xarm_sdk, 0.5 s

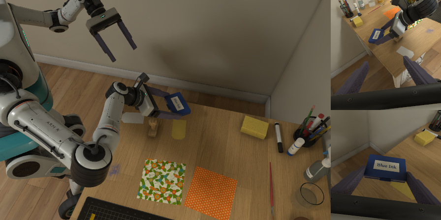R 533 -306 69, 77 -11 -63, -14 -99 1, 110. L 453 -60 200, 18 -73 -66, -98 -22 -3, 95. Camera 209 -818 846, 30 52 -80, 86 -51 -1
right.set_servo_cartesian([533.2, -306.1, 69.1, 179.5, -50.7, -7.9])
right.set_gripper_position(729)
left.set_servo_cartesian([453.4, -59.9, 199.8, -177.4, -48.7, -79.5])
left.set_gripper_position(631)

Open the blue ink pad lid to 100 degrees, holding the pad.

right.set_servo_cartesian([521.5, -273.9, 70.3, 180.1, -51.0, -0.6])
right.set_gripper_position(709)
left.set_servo_cartesian([453.9, -83.1, 194.0, -175.0, -45.4, -78.4])
